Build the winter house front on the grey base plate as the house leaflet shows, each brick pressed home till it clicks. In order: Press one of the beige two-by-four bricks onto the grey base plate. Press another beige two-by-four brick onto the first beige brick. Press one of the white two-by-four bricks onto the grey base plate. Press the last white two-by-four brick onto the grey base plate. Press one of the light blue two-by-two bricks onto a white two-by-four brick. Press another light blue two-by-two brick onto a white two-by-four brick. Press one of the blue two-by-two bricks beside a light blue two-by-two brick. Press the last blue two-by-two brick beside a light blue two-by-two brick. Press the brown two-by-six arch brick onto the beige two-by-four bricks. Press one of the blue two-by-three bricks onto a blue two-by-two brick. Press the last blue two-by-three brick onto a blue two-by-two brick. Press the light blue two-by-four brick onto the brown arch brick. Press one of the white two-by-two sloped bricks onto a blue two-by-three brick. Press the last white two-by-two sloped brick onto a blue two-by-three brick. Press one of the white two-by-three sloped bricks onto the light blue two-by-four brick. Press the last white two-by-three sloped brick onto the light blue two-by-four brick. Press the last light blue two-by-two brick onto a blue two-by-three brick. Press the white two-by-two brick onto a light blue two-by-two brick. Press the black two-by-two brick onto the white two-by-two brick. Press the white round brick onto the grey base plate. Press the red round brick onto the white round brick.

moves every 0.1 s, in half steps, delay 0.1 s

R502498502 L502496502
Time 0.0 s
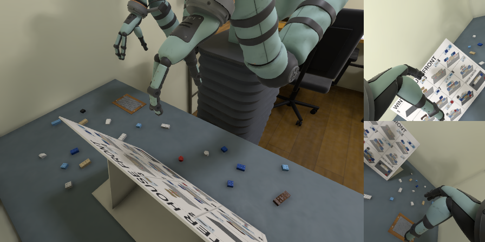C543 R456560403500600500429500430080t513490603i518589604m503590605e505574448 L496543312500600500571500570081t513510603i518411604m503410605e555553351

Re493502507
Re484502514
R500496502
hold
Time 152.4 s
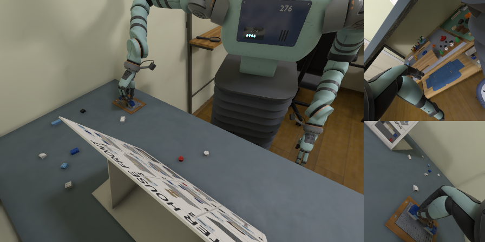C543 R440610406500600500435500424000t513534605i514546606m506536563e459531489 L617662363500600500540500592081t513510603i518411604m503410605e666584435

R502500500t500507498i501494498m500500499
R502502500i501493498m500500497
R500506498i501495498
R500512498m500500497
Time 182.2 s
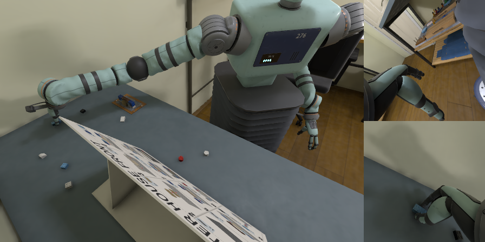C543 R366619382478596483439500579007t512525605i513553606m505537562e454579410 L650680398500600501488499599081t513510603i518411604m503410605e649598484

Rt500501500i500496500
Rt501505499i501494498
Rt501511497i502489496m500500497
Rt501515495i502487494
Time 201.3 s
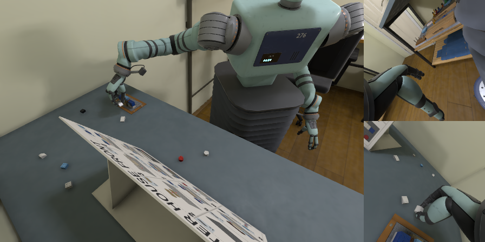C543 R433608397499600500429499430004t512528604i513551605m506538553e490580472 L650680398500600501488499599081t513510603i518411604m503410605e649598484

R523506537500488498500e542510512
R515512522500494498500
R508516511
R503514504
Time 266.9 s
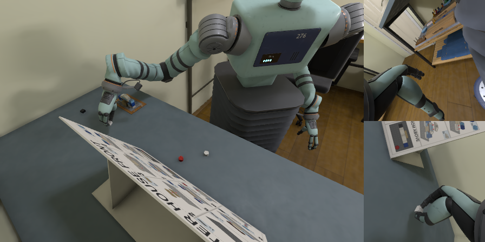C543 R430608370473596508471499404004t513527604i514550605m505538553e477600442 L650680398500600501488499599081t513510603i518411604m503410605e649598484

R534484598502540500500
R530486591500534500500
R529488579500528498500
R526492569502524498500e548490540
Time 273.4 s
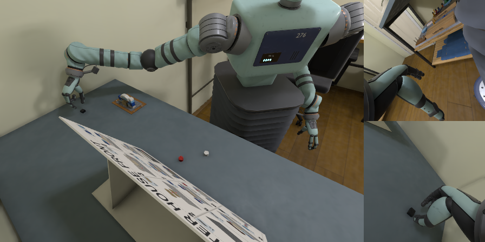C543 R385612400500600500452500412015t513520604i513559606m505537562e462583438 L650680398500600501488499599081t513510603i518411604m503410605e649598484

hold
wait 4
R502498498
hold
hold
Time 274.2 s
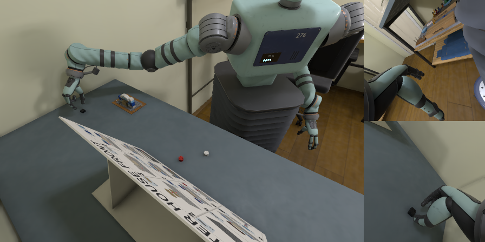C543 R385613400500600500452500412015t513520604i513559606m505537562e463584438 L650680398500600501488499599081t513510603i518411604m503410605e649598484

hold
R506506497
R509518495
R510522497
R506518499
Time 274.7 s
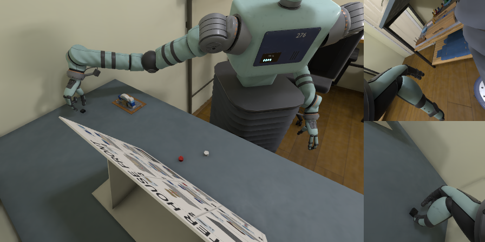C543 R386615399500600500452500412015t513520604i513559606m505537562e463585438 L650680398500600501488499599081t513510603i518411604m503410605e649598484

R502512500
R500508500
R502504500
hold
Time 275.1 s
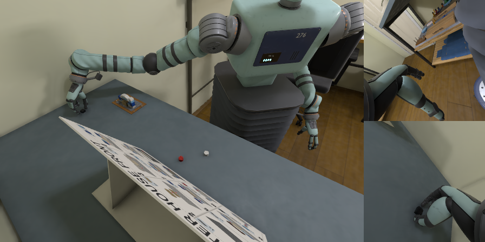C543 R386619399500600500452500412015t513520604i513559606m505537562e464587437 L650680398500600501488499599081t513510603i518411604m503410605e649598484

hold
Rt500502500i500496500
Rt500504500i500494500
Rt500504500i500494499
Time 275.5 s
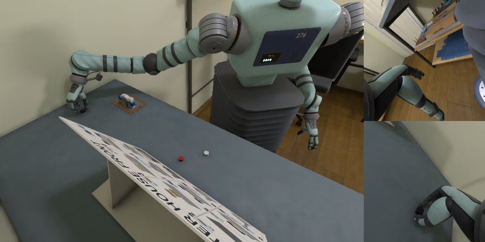C543 R386619399500600500452500412013t513521604i513557606m505537562e464587437 L650680398500600501488499599081t513510603i518411604m503410605e649598484

Rt500504500i500494499
Rt500504500i500494500
Ri500496500
Rt500501500i500499500
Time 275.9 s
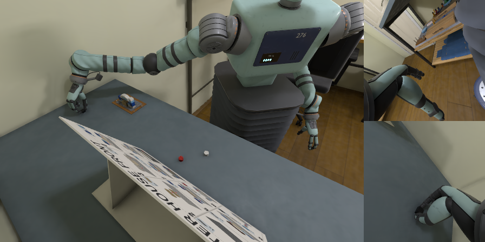C543 R386619399500600500452500412006t513525604i513551606m505537562e464587437 L650680398500600501488499599081t513510603i518411604m503410605e649598484

Rt501506498i501494497m500500499
Rt501512496i502490495m500500497
Rt501513496i502489496
Rt501513496i502489496m500500497
Rm500500497
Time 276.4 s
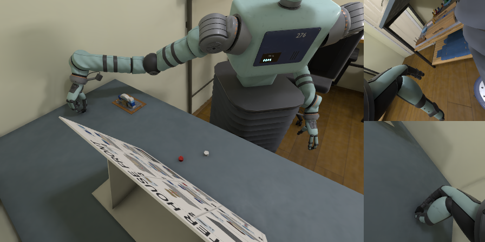C543 R386619399500600500452500412004t513526604i513550604m506537560e464587437 L650680398500600501488499599081t513510603i518411604m503410605e649598484

Ri502488496
Rm500500497
hold
R502494500
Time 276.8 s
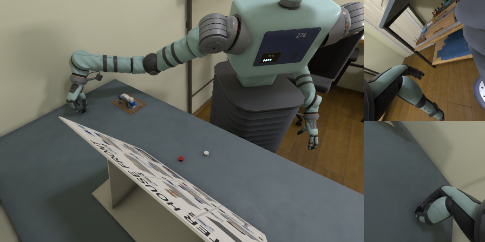C543 R386619399500600500452500412004t513527604i514550605m506537557e464587437 L650680398500600501488499599081t513510603i518411604m503410605e649598484

R506486501m500500498
R516476502500502500500
R534472501500504500500
R555470503500504500500m500501498e533518538
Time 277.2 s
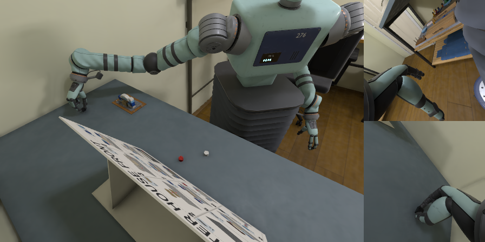C543 R388617400500600500452500412004t513527604i514550605m506537555e465587439 L650680398500600501488499599081t513510603i518411604m503410605e649598484

R575470504500508500500e547524548
R592470506500510500500e558522559
R606468506500512498500e567516564
R610468505498514498500e569508561
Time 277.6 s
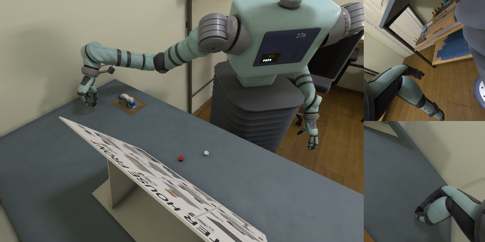C543 R403611401499600501447500415005t513527604i514550605m506538553e475592450 L650680398500600501488499599081t513510603i518411604m503410605e649598484

R604470506498512498500e564500554
R596472505500510498500e557496547
R583476503499510496500e548492540
R571480502499508496500e541490533
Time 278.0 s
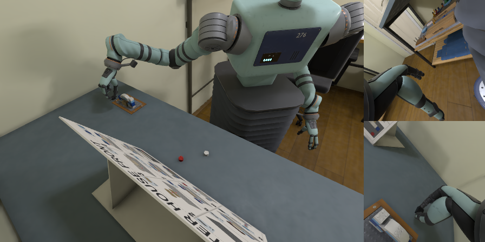C543 R425605403498600500439499421005t513527604i514550605m506538553e489593462 L650680398500600501488499599081t513510603i518411604m503410605e649598484

R559490502500504498500
R547500504500504498500
R531510502
R514514500
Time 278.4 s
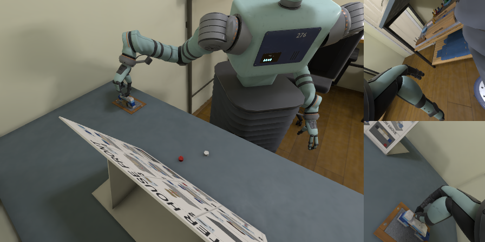C543 R438603404499600500435500424005t513527604i514550605m506538553e498592468 L650680398500600501488499599081t513510603i518411604m503410605e649598484

R504512497
R502508498
hold
R500498500
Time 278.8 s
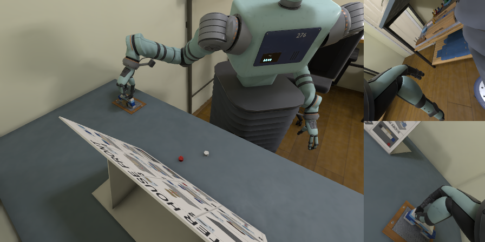C543 R440606404500600500434500424005t513527604i514550605m506538553e501594468 L650680398500600501488499599081t513510603i518411604m503410605e649598484

R500498500
hold
Rt503512497
hold
hold
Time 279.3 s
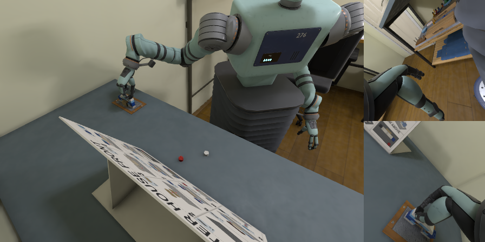C543 R440606404500600500435500424005t513527604i514550605m506538553e501594468 L650680398500600501488499599081t513510603i518411604m503410605e649598484

hold
R502498500
R504498501500498500500
R504498501
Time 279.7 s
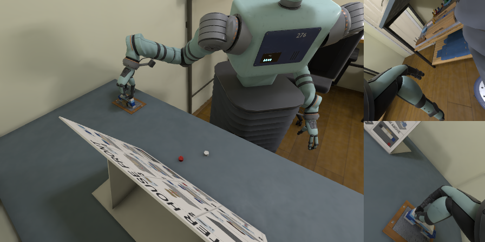C543 R440606404500600500435500424004t514527604i514550605m506538553e501594468 L650680398500600501488499599081t513510603i518411604m503410605e649598484

R505498503
R505498503
R503498504
hold
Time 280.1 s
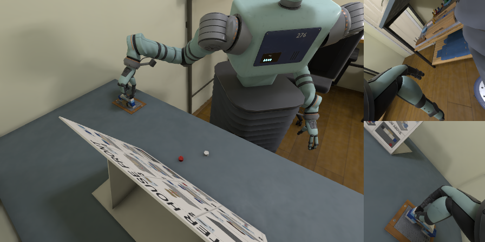C543 R441606405500600500435500424005t514527604i514550605m506538553e502594468 L650680398500600501488499599081t513510603i518411604m503410605e649598484

hold
Rt500512496
hold
hold
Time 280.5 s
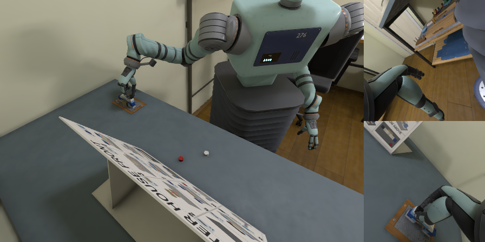C543 R441606405500600500435500424004t514527604i514550605m506538553e502594468 L650680398500600501488499599081t513510603i518411604m503410605e649598484

hold
hold
R502500498
hold
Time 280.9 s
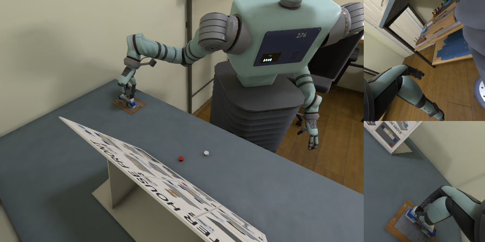C543 R441606405500600500435500424004t514527604i514550605m506538553e502594468 L650680398500600501488499599081t513510603i518411604m503410605e649598484

R500500500
hold
hold
R495500497
R493500495
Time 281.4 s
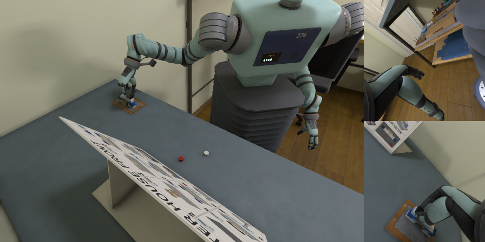C543 R441606405500600500435500424004t513527604i514550605m506538553e502594468 L650680398500600501488499599081t513510603i518411604m503410605e649598484

R493500493e493508491
R495500493
hold
R502500500
